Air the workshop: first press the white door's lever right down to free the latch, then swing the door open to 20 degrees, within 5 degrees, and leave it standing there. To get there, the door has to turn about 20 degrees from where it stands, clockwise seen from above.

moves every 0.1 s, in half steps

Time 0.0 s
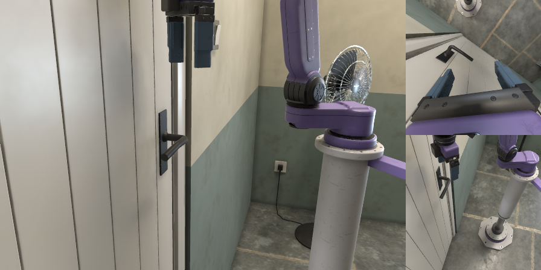C517 R494514405500600500549500413094e548462445

R500500500500500500460
R504504499503496503460
R512512499506490509460
R518520499510484516464
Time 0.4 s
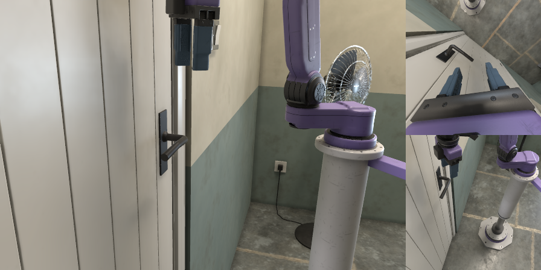C517 R496516405495600503554505416054e550462446

R520526499514480521500
R520532499514478523500
R517534502514476523500
R513536503516476523500
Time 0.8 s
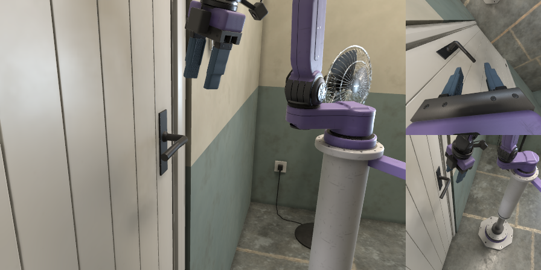C517 R500524405476596512565525428050e557460448

R509538504516478523500
R505540505514478523500
R502542506514478523500
R496542507516478523500
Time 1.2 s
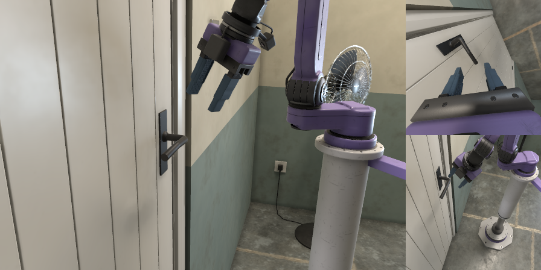C517 R501533406457589518569545444050e561460449

R493544506516476523500
R489544507514476523500
R486544508514478523500
R481542507516478521500
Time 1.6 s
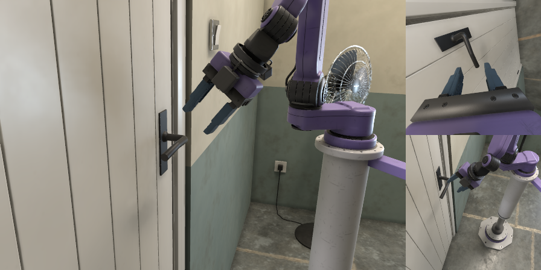C517 R498543408439577518568563463050e560460446

R477540508516476523500
R473540509514476523500
R471540506514478523500
R462544506514480521500
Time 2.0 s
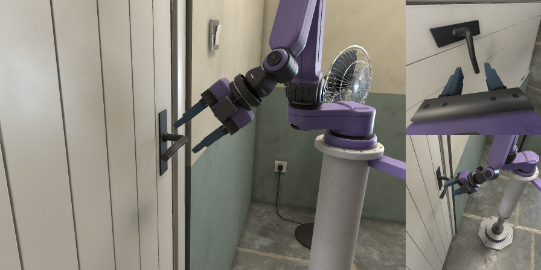C517 R493551410426565515562576480050e556462439

R453548509510482516500
R455542508506488509500
R464530506
R478516504501500502500
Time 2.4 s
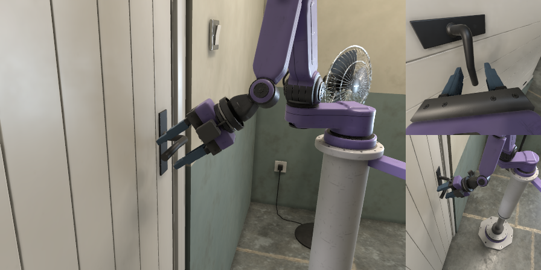C517 R483560411420558512557581490050e546467430

hold
R498500499
hold
R500500500500500500486
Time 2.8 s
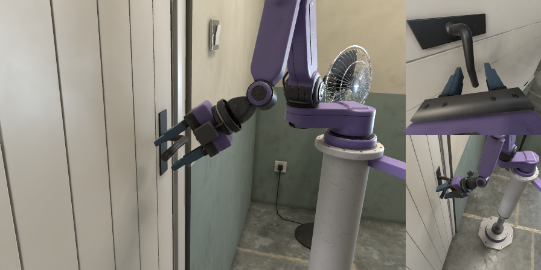C517 R482561411419558512557582490050e545468430

R496500501
R485502500
R484504500
hold
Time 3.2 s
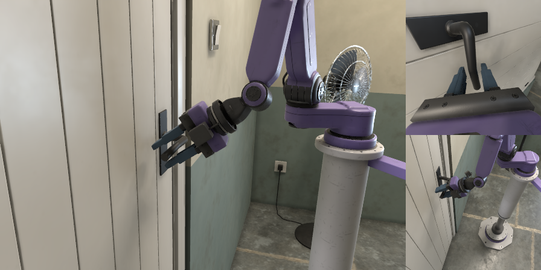C517 R480561411419558512557582490036e544468429

hold
R500498500500500500464
hold
hold
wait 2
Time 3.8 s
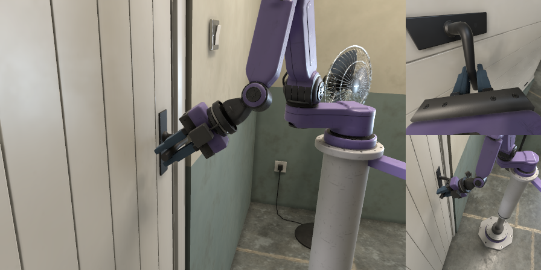C517 R480562411420558512557581490020e543468429

R498500501506500500500
R499506502514500498500
R499516504525498493500
R500524506532498489500
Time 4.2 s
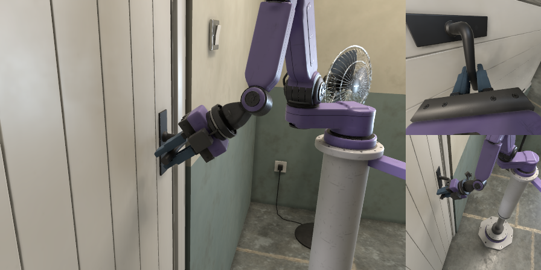C517 R480564412421558519559581499020e543470426

R501528510536498488500
R501530512538498488500
R502530514539498490500
R502528516537498490500
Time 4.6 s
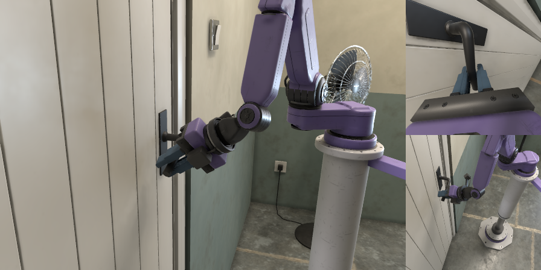C517 R481569414425556535565573520020e539474417

R503528518536500488500
R503526520536500488500
R503524520534500489500
R503522520530500490500
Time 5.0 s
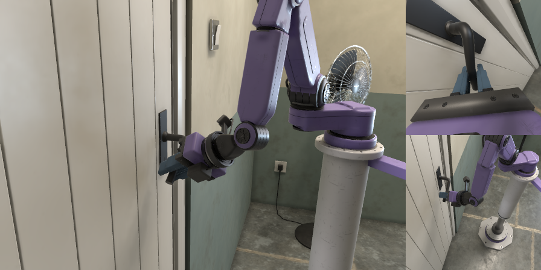C517 R482573417429551548569562537020e536480409

R503518518525500491500
R502514514517500493500
R506510509511500495500
R512510507
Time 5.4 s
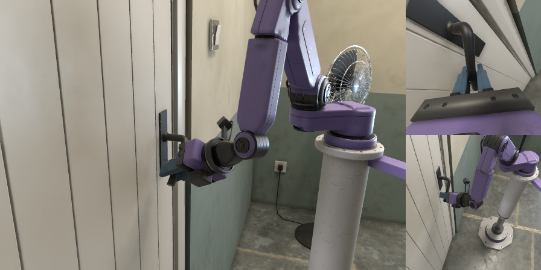C517 R483574418430548552570558542020e534483406

R529512500507504494500
R544512494507508494500
R561512488507510494500
R572512483504512493500
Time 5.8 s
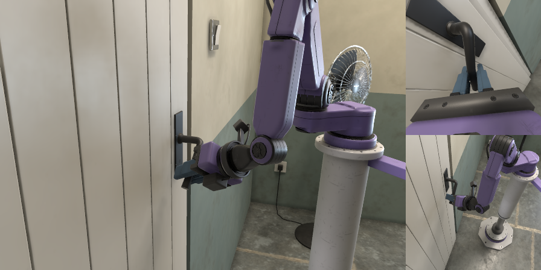C517 R492574415433548557573558537021e539483401

R574508474497512497500
R569502465488512501500
R559494459477512506500
R551488457470510510500
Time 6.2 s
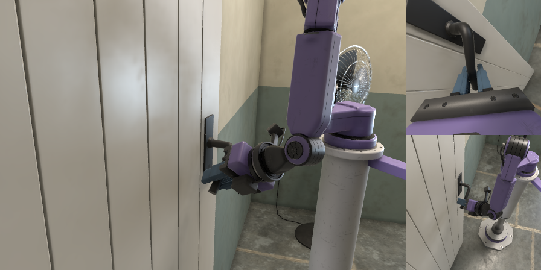C517 R507573406437552557573565522020e549480396

R546486456470508512500
R546484456470508512500
R546482455471508514500
R544480457471508514500
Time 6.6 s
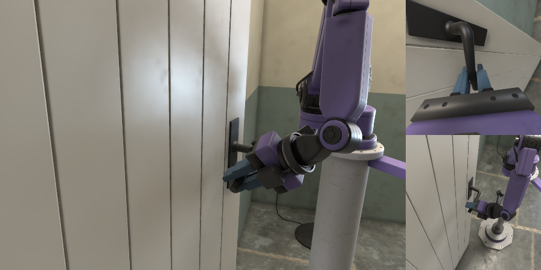C517 R515569398435557550567574502020e558475398

R544478455471508516500
R544478455473508516500
R541478460475506515500
R534480464479506514500
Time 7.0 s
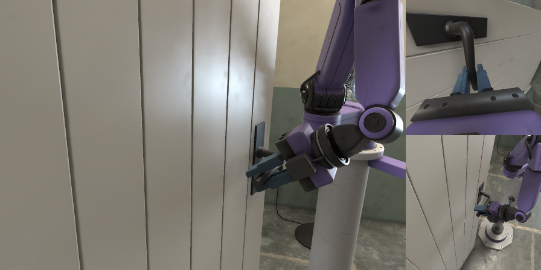C517 R526563389430558542554581478020e567472399

R526484472484504510500
R520490480489502507500
R509494487495500503500
hold
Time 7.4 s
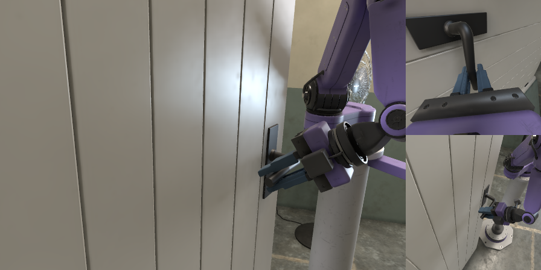C517 R529562385429558540550582471020e570472398

hold
R499494498498500501530
hold
hold
hold
